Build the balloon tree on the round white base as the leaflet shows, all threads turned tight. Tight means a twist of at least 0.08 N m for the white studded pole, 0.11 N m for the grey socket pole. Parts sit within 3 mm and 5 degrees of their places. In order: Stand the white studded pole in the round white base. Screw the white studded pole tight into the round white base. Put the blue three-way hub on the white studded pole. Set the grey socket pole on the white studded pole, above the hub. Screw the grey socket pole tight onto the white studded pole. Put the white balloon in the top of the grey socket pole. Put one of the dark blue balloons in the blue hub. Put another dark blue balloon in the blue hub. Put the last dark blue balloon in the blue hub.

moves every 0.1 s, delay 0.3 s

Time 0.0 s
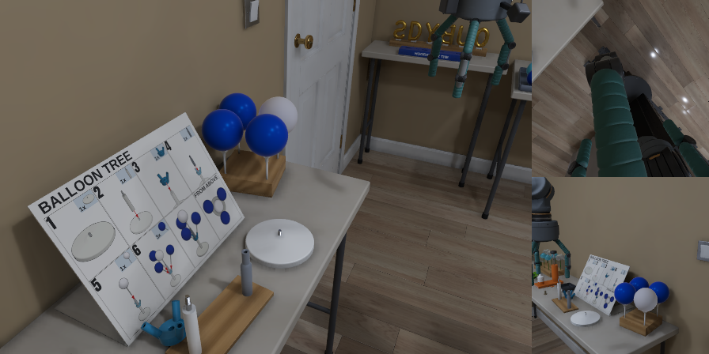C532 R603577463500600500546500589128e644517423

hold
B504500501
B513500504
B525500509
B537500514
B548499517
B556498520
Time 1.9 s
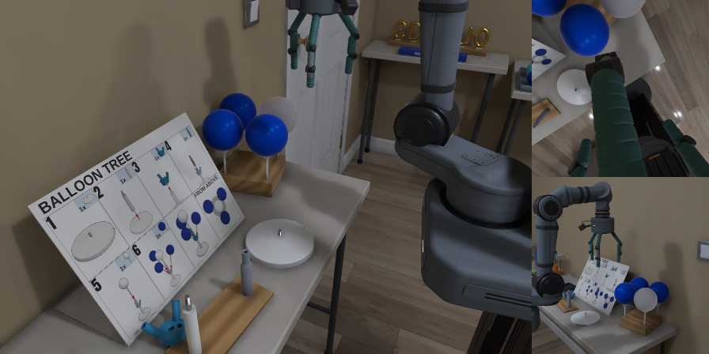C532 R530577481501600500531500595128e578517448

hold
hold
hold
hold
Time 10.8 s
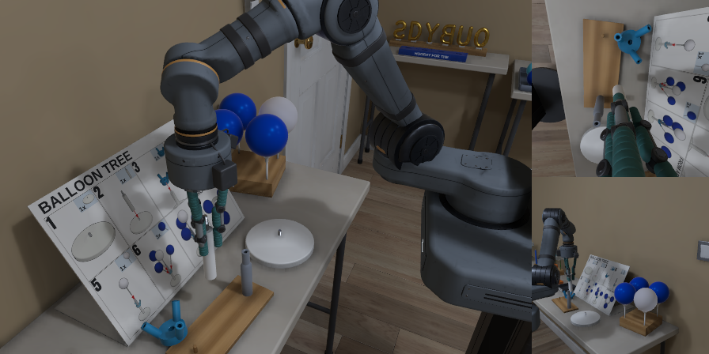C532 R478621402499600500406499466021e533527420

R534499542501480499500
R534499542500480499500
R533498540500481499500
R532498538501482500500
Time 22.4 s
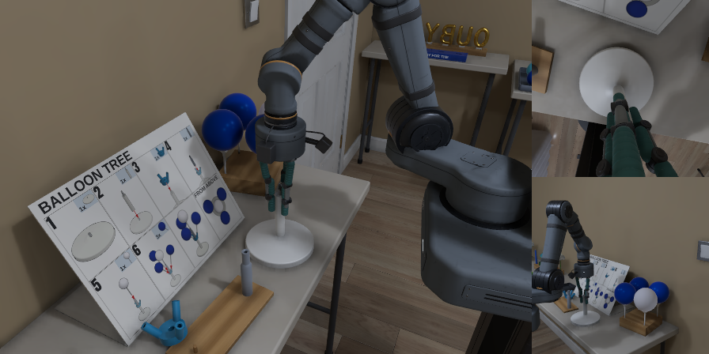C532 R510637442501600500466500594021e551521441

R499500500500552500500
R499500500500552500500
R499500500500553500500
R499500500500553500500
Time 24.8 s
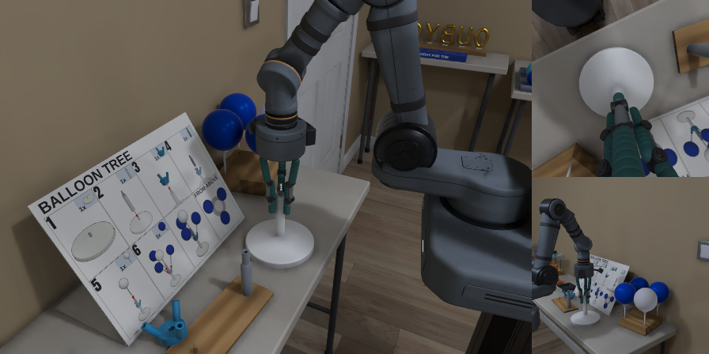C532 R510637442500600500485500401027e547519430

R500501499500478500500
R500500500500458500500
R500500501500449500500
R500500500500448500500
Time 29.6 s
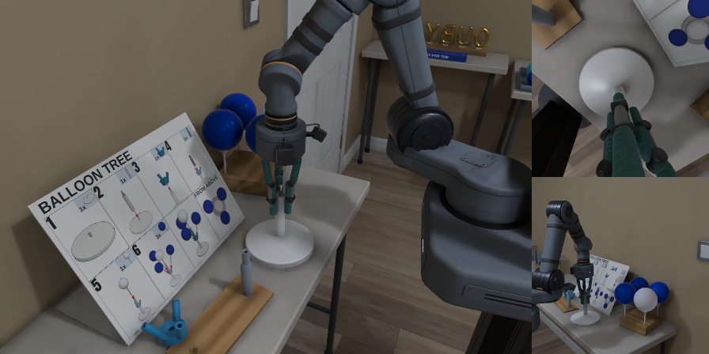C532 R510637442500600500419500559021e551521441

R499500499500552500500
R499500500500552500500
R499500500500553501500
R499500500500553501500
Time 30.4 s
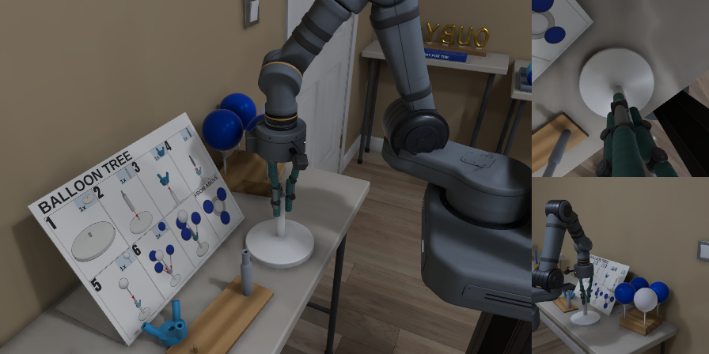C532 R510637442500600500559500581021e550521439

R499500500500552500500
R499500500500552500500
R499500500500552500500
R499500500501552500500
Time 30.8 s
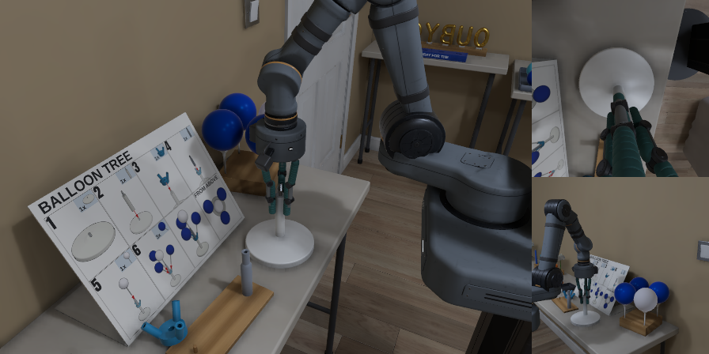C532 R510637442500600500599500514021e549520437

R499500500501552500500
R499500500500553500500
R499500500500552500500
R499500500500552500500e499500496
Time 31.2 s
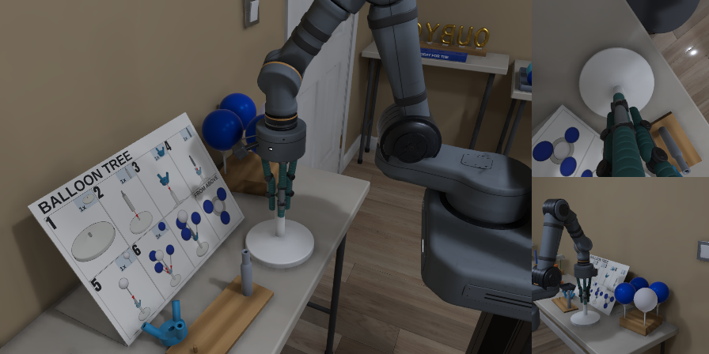C532 R510637442500600500580500440021e548520434

R499500500500552500500
R499500500500548500500
R499500500500531500500
R499500500500511500500
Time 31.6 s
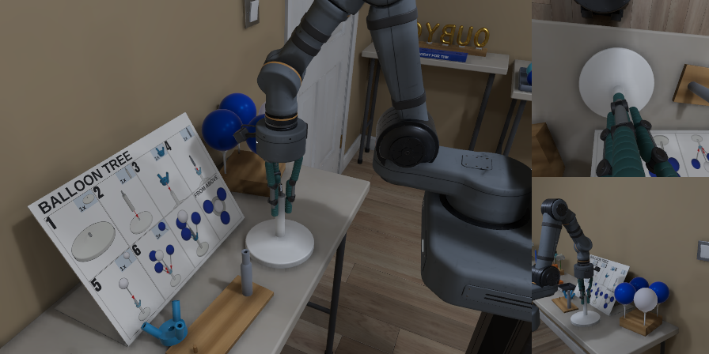C532 R510637442500600500514500401021e548519432

R499500500500502500500
hold
hold
R499500500500499500510
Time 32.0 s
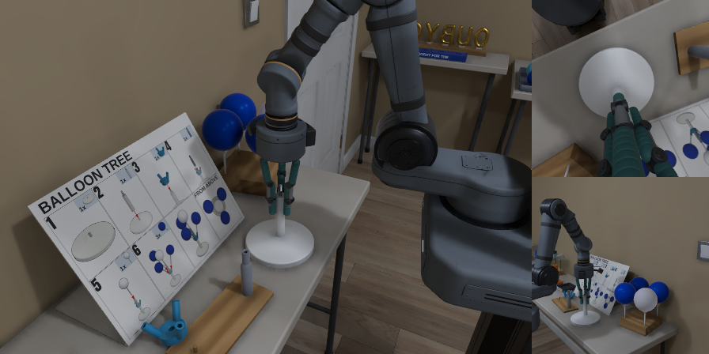C532 R510637442500600500486500401021e547519431

hold
hold
hold
R501500500500496500500
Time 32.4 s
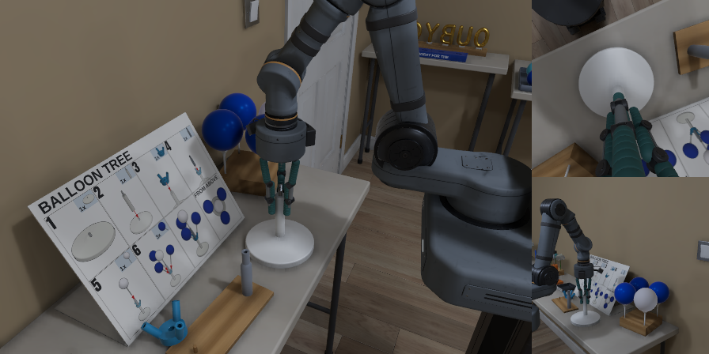C532 R510637442500600500487500401028e547519431

R500500500500478500500
R500500500500459500500
R500500501500449500500
R500500500500447500500
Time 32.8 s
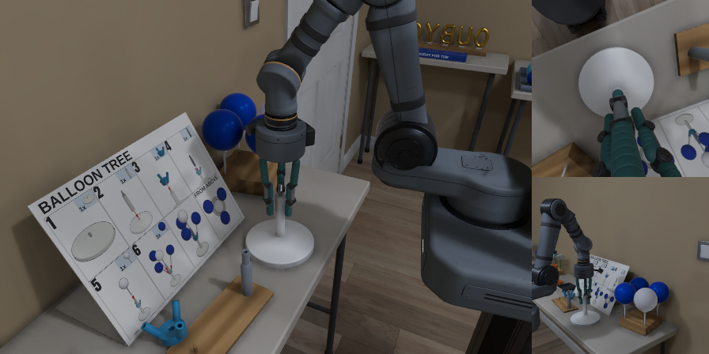C532 R510637442500600500500500400031e547519431

R500500500500447500500
R501500500500447500500
R501500500500448500500
R500500500499448500500
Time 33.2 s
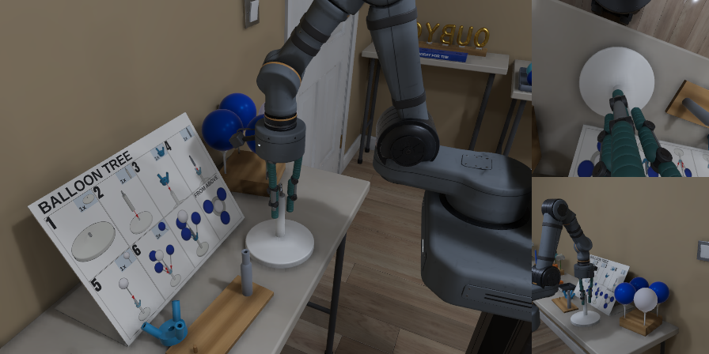C532 R510637442500600501570500429031e548520434

R500500500499448500500
R500500500500447500500
R500500500500447500500
R500500499500448500500
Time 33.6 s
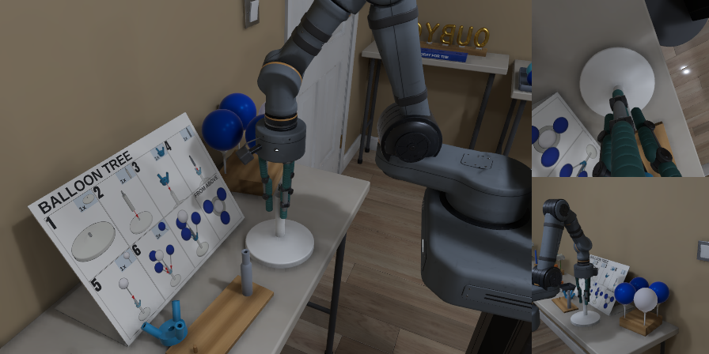C532 R510637442500600500600500499031e549520436

R500500500500448500500
R500500500500448500500
R500500500499447500500
R500500500499448500500
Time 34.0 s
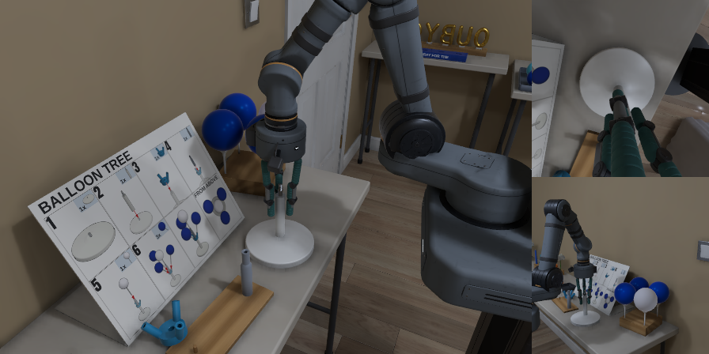C532 R510637442500600501571500571031e550520438

R500500500500447500500
R500500500500447500500
R500500500500448500500
R500500500500448500500
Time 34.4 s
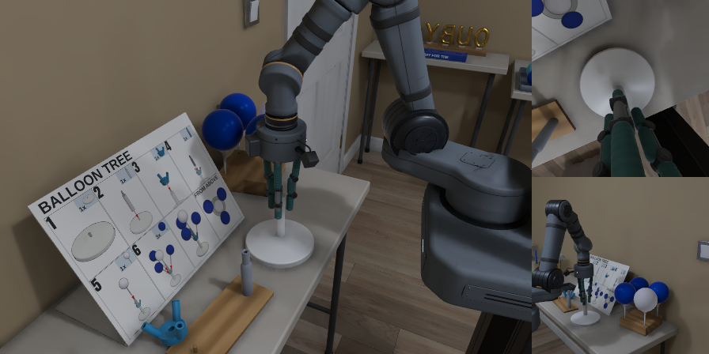C532 R510637442500600500499500600031e551521440

R500500500500448500500
R500500500500447500500
R500500500500447500500
R500500500500447500500
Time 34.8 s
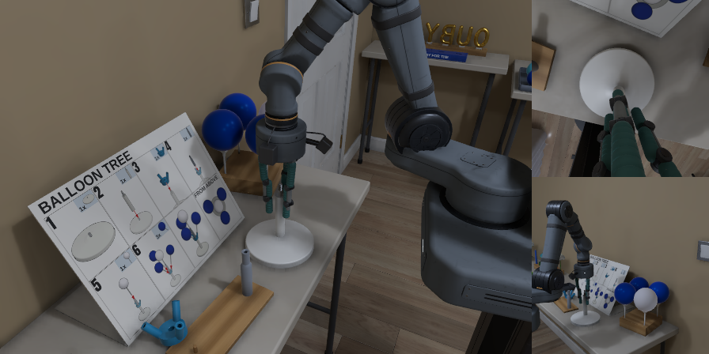C532 R510637442500600500429500570031e551521441

R500500500500448500500
R500500500500448500500
R500500500500447500500
R500500500500448500500
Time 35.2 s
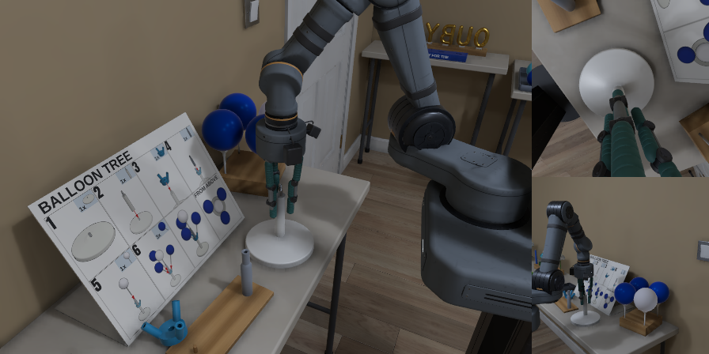C532 R510637442500600500400500499031e552522442

R500500500500448500500
R500500500500451500483
R500500500500469500500
hold
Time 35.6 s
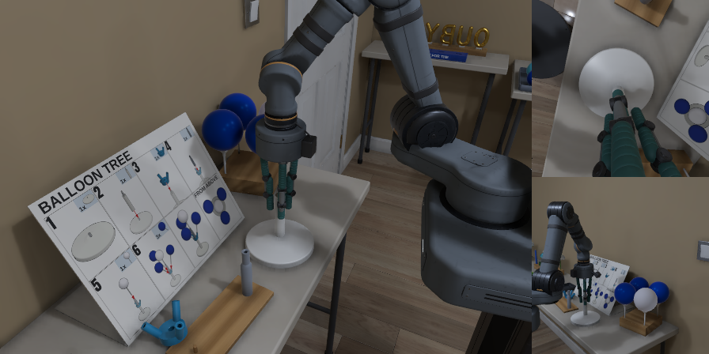C532 R510637442500600500431500428031e552523443

R500500500
hold
hold
R500500500500504500492
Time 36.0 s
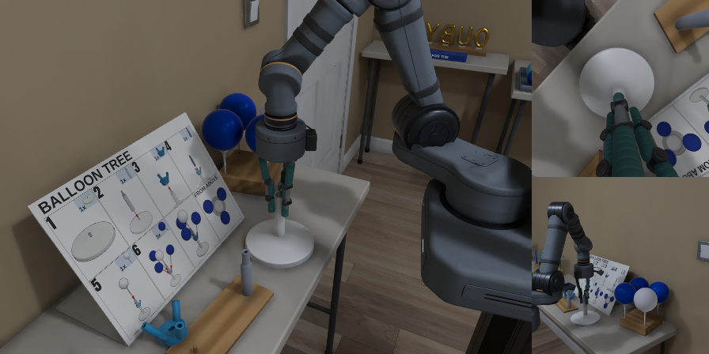C532 R510637442500600500453500412021e552523443

R500500500500522500500
R500500500500541500500
R500500500500551500500
R500500500500552500500
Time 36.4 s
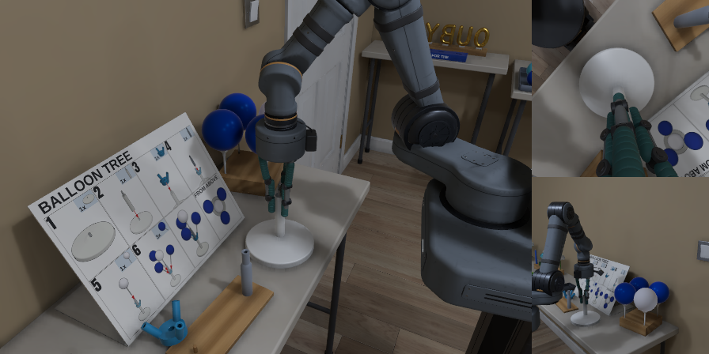C532 R510637442500600500441500419021e552523443

R500500500500552500500
R500500500500553500500e500500500
R500500500500552500500
R500500500500553500500
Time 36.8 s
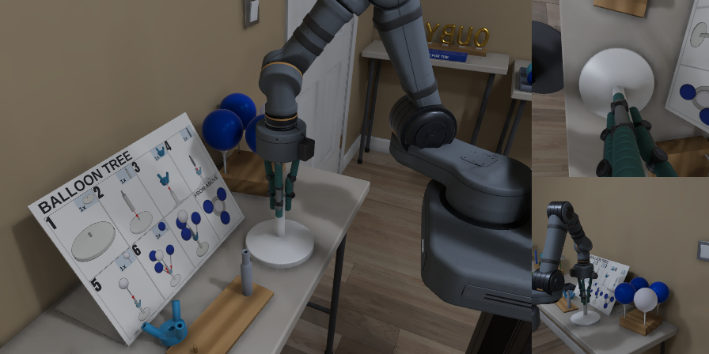C532 R510637442500600500401500483021e552522442

R499500499500553500500
R500500500500552500500
R500500500500552500500
R499500500500552500500
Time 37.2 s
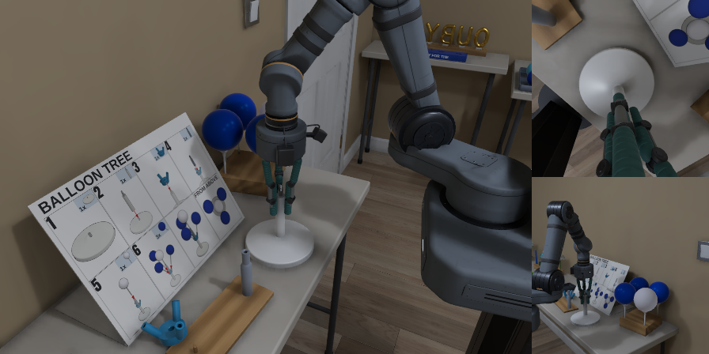C532 R510637442500600500419500558021e551522442

R499500500500553500500
R499500500500552500500
R499500500500553500500
R499500500500552500500
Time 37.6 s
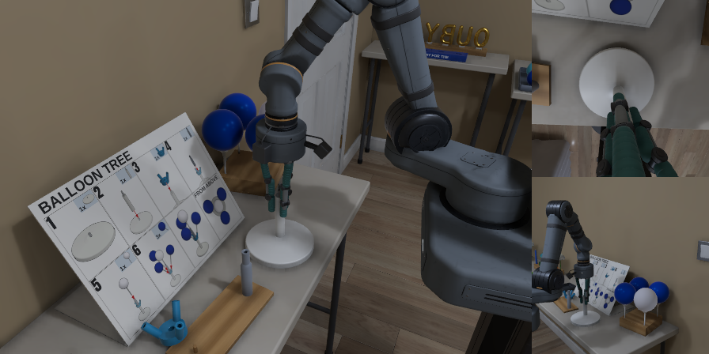C532 R510637442500600500483500599021e550521440

R499500500500552500500
R499500500500553500500e499500499
R499500500500552500500
R499500500500552500500
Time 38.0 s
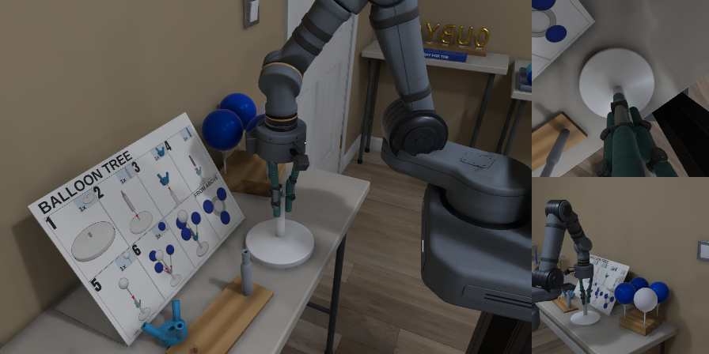C532 R510637442500600500558500581021e550520439

R499500500500553500500
R499500500500552500500
R499500500500552500500
R499500500500552500500
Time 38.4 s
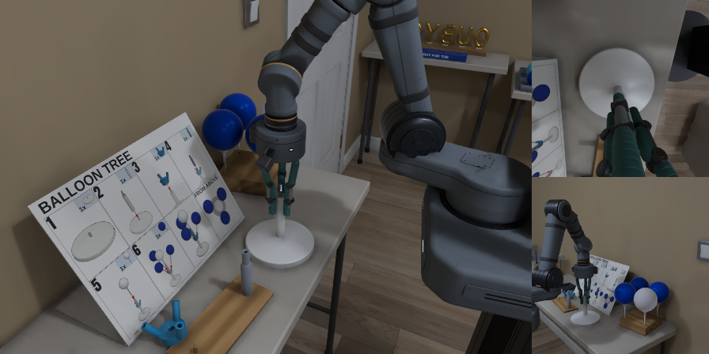C532 R510638442500600500599500516021e549520437

R499500500500552500500
R499500500500552500500
R499500500500553500500
R499500500500553500500
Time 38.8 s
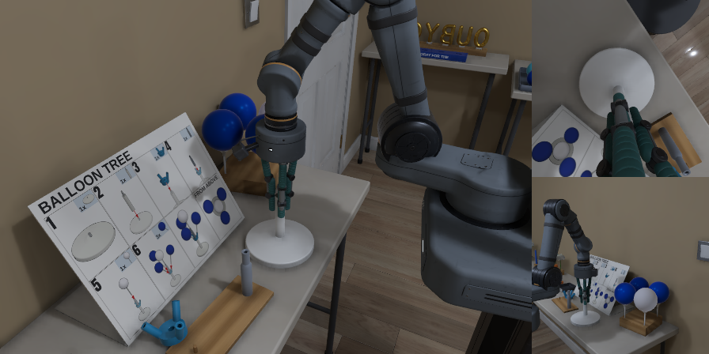C532 R510638442500600500581500442021e548520435

R499500500500552500500
R499500500500549500500
R499500500500530500500
R499500500500511500500
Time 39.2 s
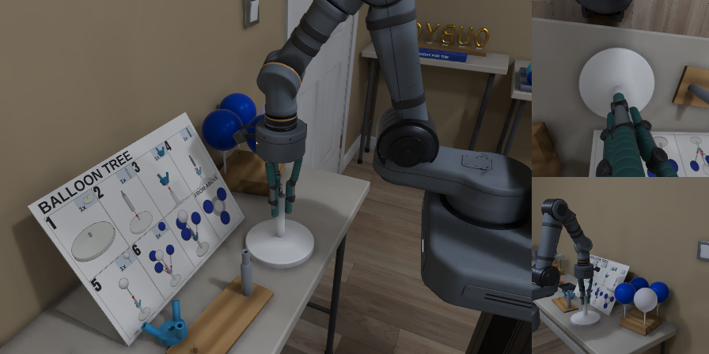C532 R510638442500600500515500401021e547519432

hold
hold
R499500500500499500510
hold
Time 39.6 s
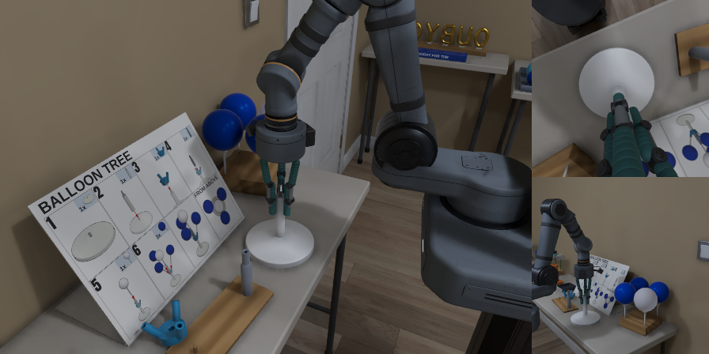C532 R510638442500600500488500401021e547519431

hold
hold
hold
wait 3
R500500500500496500500
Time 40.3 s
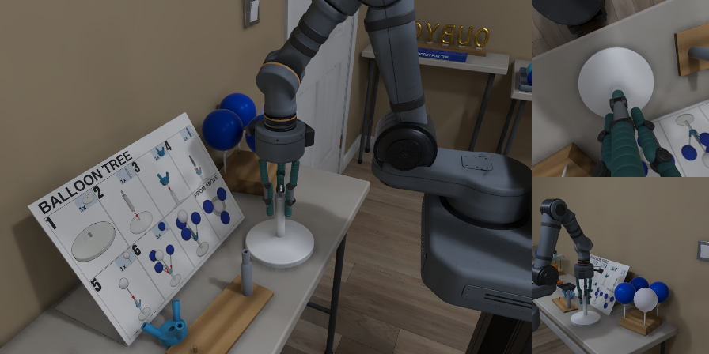C532 R510638442500600500489500401031e547519431

R500500500500477500500
R500500500500457500500e503500509
R501500500500448500500
R501500501500446500500
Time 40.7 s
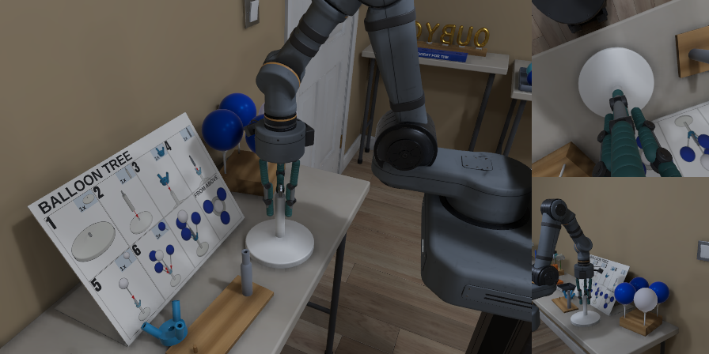C532 R510638442500600500503500400031e547519431

R500500500499445500500
R500500499499446500500
R500500500500445500500
R500500500500446500500
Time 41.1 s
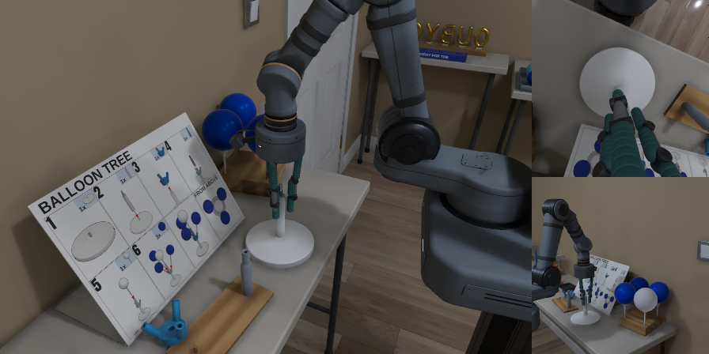C532 R510638442500600500574500433031e548520435

R500500500499446500500
R500500500499446500500
R500500500500445500500
R500500500500449500483
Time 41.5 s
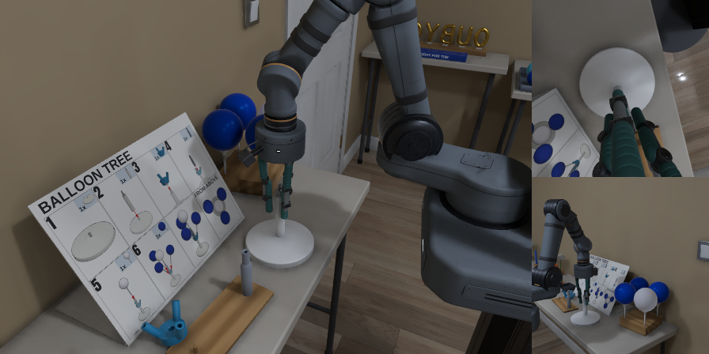C532 R510638442500600500600500508031e549520437

R500500500499468500500
hold
hold
hold
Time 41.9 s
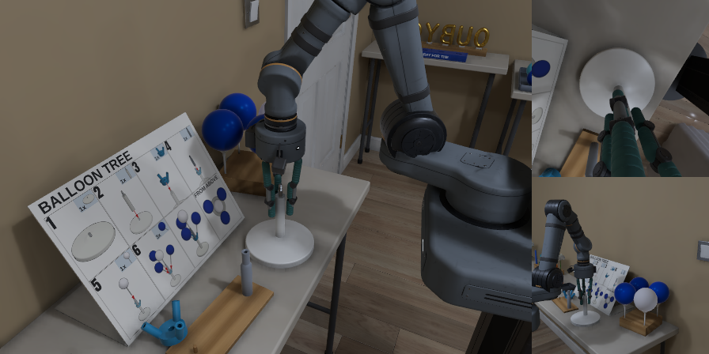C532 R510638442500600500572500570025e549520439

hold
R499500500500504500492
R499500500500522500500
R499500500500543500500
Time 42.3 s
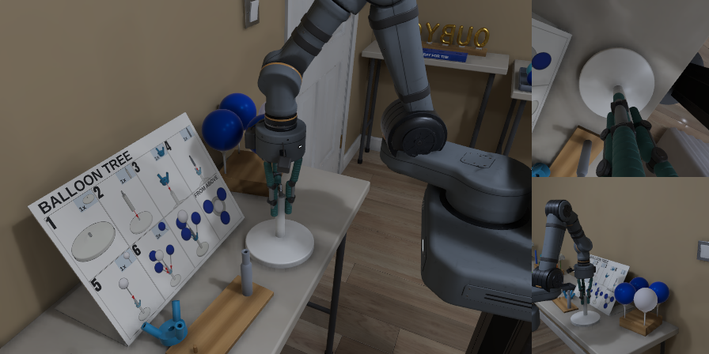C532 R510638442500600500571500570021e549521439

R499500500500553500500
R499500500500555500500
R499500500500555500500
R499500500500554500500e500499497
